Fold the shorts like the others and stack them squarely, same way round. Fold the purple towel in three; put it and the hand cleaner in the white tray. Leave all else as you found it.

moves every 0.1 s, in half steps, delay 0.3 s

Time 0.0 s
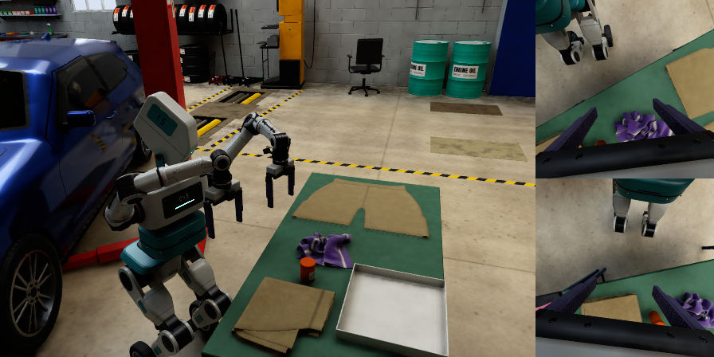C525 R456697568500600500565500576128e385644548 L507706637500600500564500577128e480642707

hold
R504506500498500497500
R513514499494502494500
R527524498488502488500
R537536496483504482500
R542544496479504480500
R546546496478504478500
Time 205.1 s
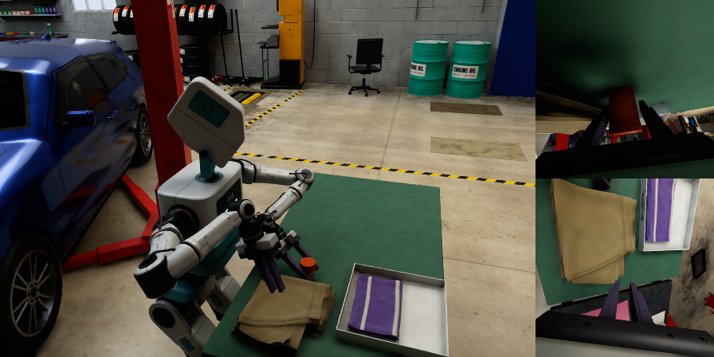C525 R501705493537591479579458455021e427657452 L535747565566560455557500582062e532691656

L500500500500500500494
hold
L500500500500500500494
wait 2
L502484499
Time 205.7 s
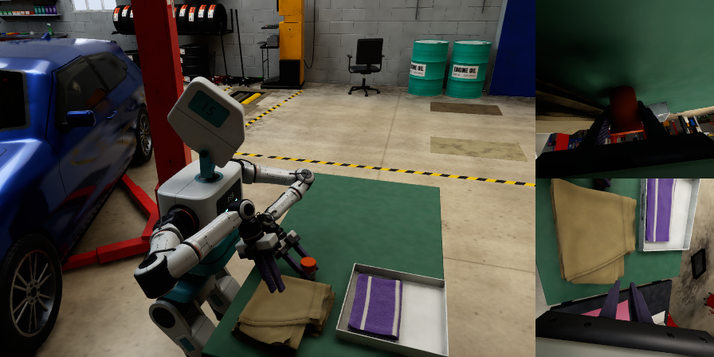C525 R501705493537591479579458455021e427657452 L535747565566560455557500582057e532691656

L502468499
L508450498
L517438497500500500500e506458510
L531438493e505450513
L545446490e502454520
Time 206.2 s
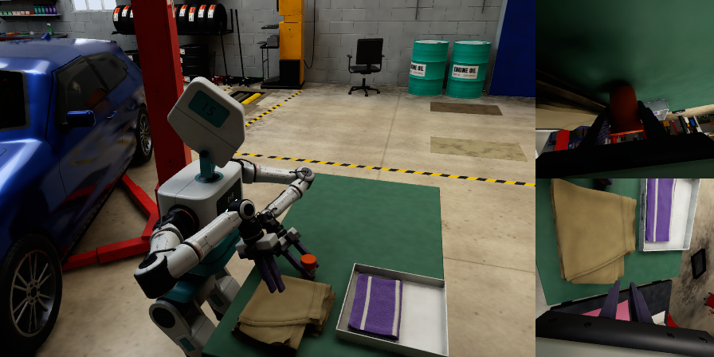C525 R501705493537591479579458455021e427657452 L535743565566560455557500582057e532689656

L561456485e499464517
L571466479e498472513
L573480478e499480510
L571490479
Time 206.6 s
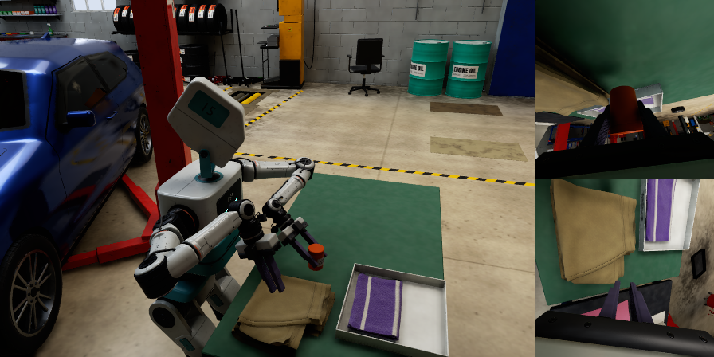C525 R501705493537591479579458455021e427657452 L544730563566560455557500582057e533679659

L570496477
L570498477
L570498477e503494489
L572500476e504490484
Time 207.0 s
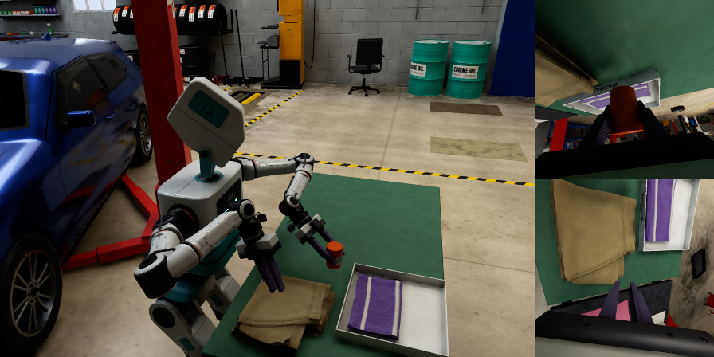C525 R501705493537591479579458455021e427657452 L560726558566560455557500582057e533675661

L574500475
L573498473
L573498473
L573500473
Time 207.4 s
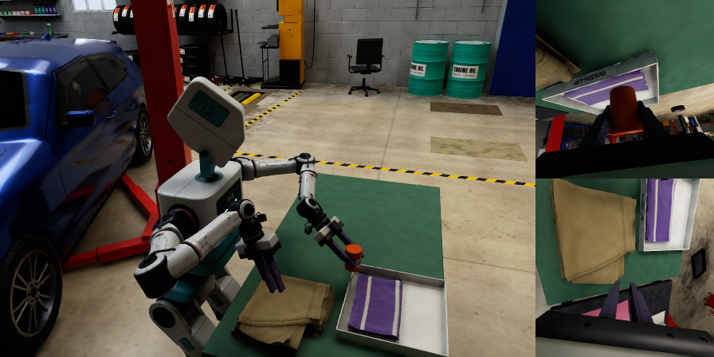C525 R501705493537591479579458455021e427657452 L574726554566560455557500582057e534674659

L574500475e505496465
L574500475e504492460
L574500475
L573504473
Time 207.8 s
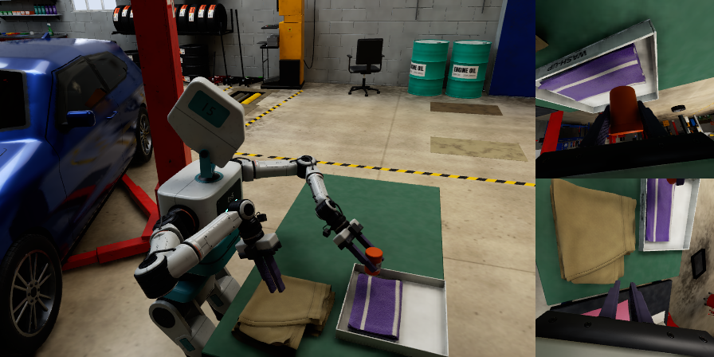C525 R501705493537591479579458455021e427657452 L593726548566561455557500582057e535674652

L574512472
L575518474
L572524476
L564532478
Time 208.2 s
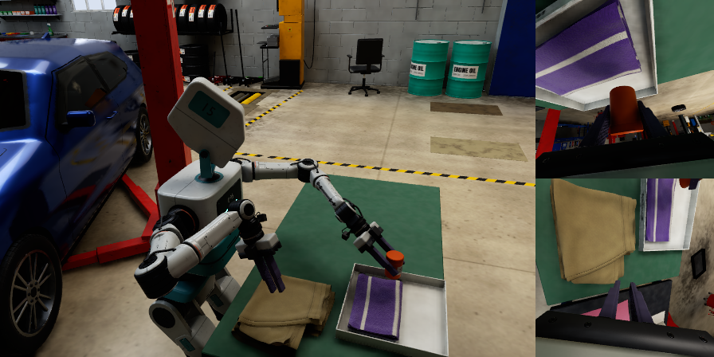C525 R501705493537591479579458455021e427657452 L610727542566560455557500582057e536674642

L551542479
L537552485
L523556491
L509554495
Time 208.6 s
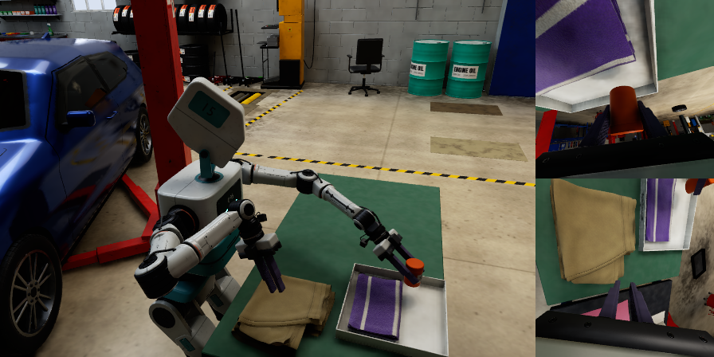C525 R501705493537591479579458455021e428657452 L624731538565560455557500582057e534679627

L501540497
L499526498
hold
L498504501
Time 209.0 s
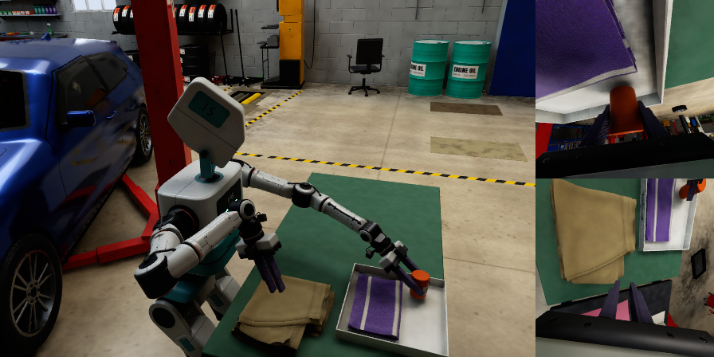C525 R501705493537591479579458455021e428657452 L630743536566560455557500582057e529687614

hold
hold
L500500500
L500502500500500500525
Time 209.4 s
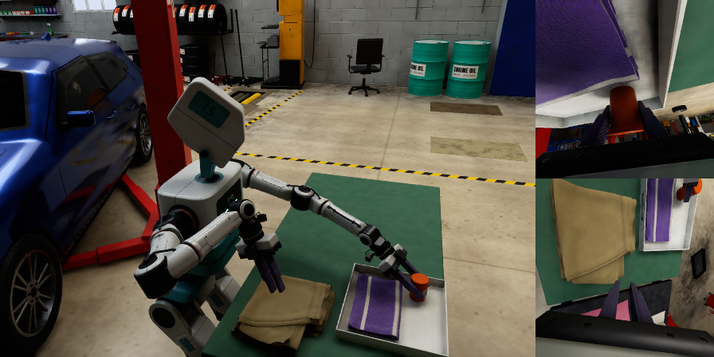C525 R501705493537591479579458455021e427657452 L630746536566560455557500582057e528689612

hold
hold
hold
hold
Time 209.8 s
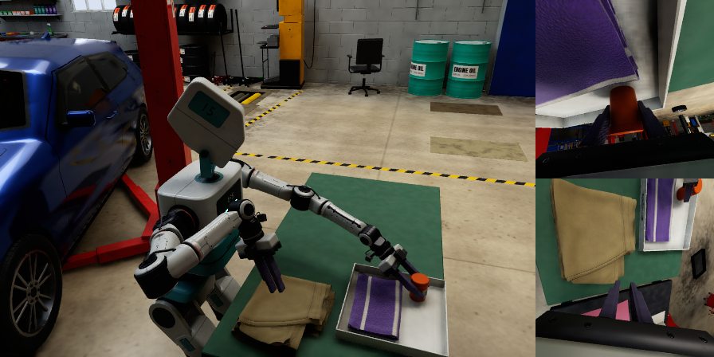C525 R501705493537591479579458455021e427657452 L630746536566560455557500582057e528690612

hold
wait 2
L493490504
L482476513e530468562
L470462525e535452582
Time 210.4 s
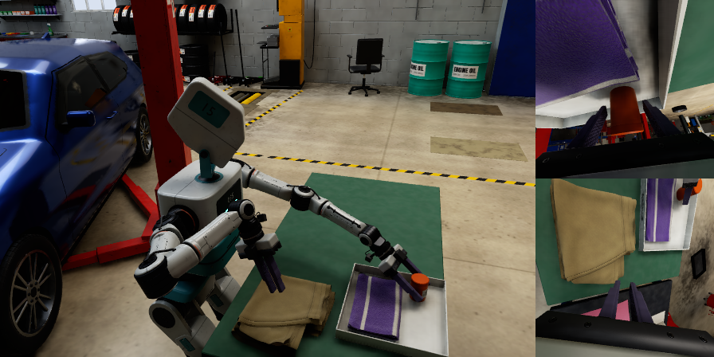C525 R501705493537591479579458455021e427657452 L630746536566560455557500582082e528690612

L460450531e530446587
L457440533e520450586
L455436534501500502503
L449438532503500505500
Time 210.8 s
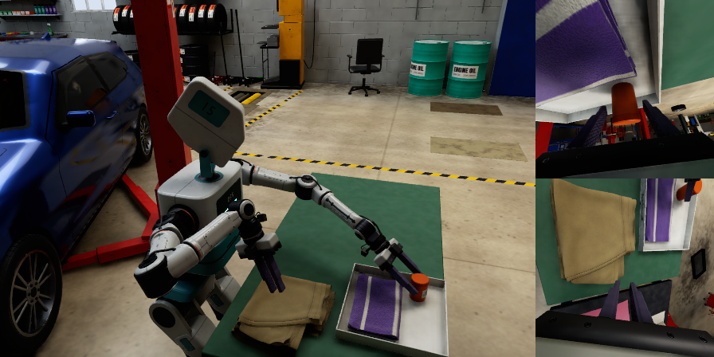C525 R501705493537591479579458455021e427656452 L626741538566560455557499582082e533684623

L443444529506502510508
L437452528509502515500
L431458529514500520506e496450528
L425462530515500521500e494450522
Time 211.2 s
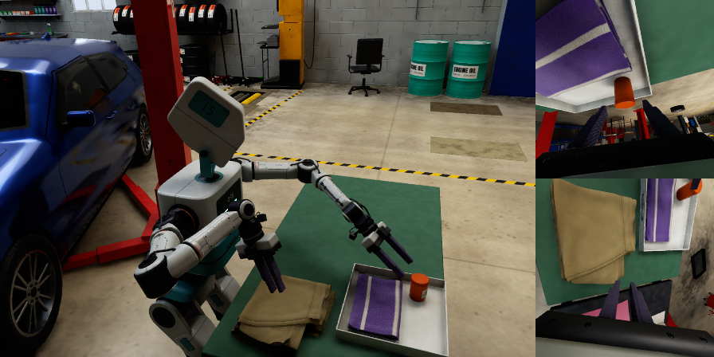C525 R501705493537591479579458455021e427657452 L614727546565562456556499583083e536673640

L422464530515500521506e493456523
L421468531515502521500e492460518
L421468531515502521509
R499500498 L420470529515500521500
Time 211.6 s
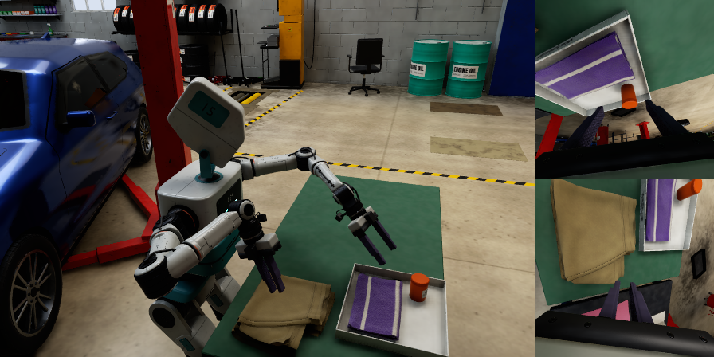C525 R501705493537591479579458455021e427657452 L598718553556574462556500583102e535663648

L419470527516500523509
L417472524516500523500
L417474524516502523506e492470495
L426478521514502520500e492472495
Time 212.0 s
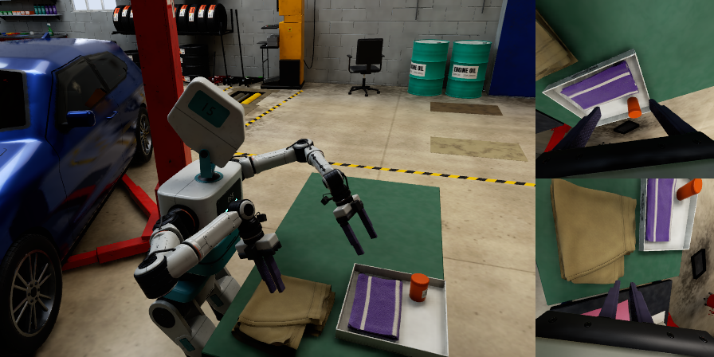C525 R501705493537591479579458455021e427657452 L581711560544585470556500583119e533655652

L439482515512502516500e495480491
L457488509508500514500e496486493
L474494506505500509500
L488496503
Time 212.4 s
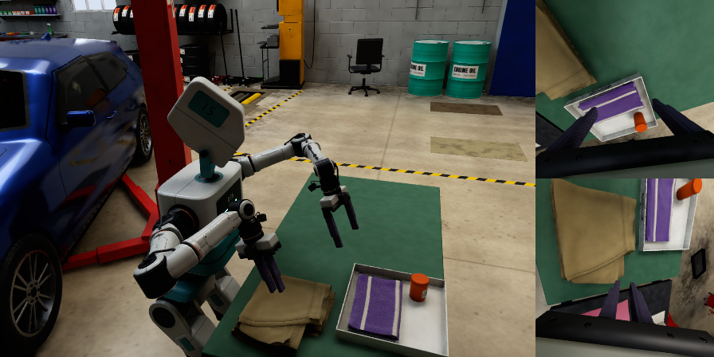C525 R501705493537591479579458455021e427657452 L564706564531593479557500582126e531649652

hold
hold
hold
hold
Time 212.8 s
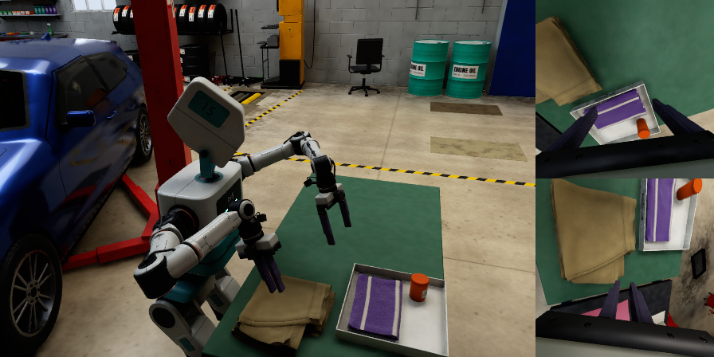C525 R501705493537591479579458455021e427657452 L559704566526595482557500582126e530647652

hold
hold
hold
hold
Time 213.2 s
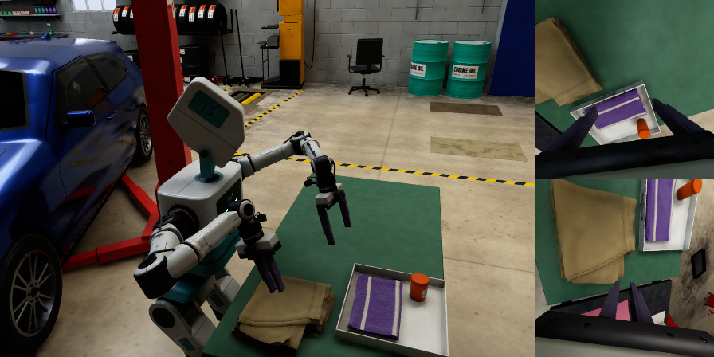C525 R501705493537591479579458455021e427657452 L559704566526595482557500582126e530647651

hold
hold
hold
hold
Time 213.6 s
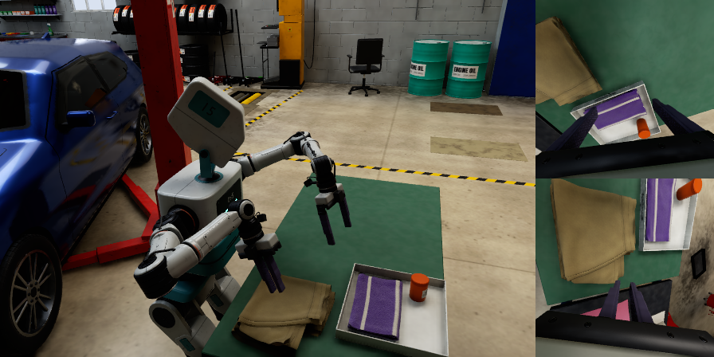C525 R501705493537591479579458455021e427657452 L559704565526595482557500582126e531647651

done
